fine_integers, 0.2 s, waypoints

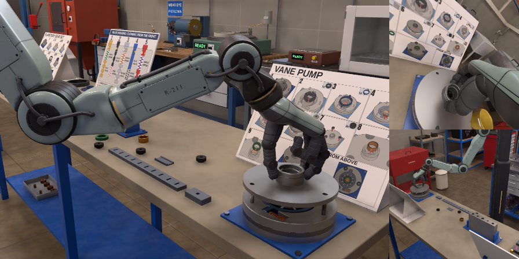R 708 150 114, 0 0 -100, 94 33 0, 47, tips 20 22 149, 31 88 150, 8 88 150, -14 52 67. Base. Camera 622 -575 430, -14 94 -31, 99 15 0
70767,14978,11431,18192,25598,-21,4698,1962,2179,14887,3073,8769,15022,756,8805,15003,-1421,5220,6747,0,0,0

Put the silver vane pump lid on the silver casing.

70678,14967,11418,18187,25593,-11,3249,2132,5016,14174,2879,7233,14706,791,7369,14588,-1425,5228,6749,4,-5,1
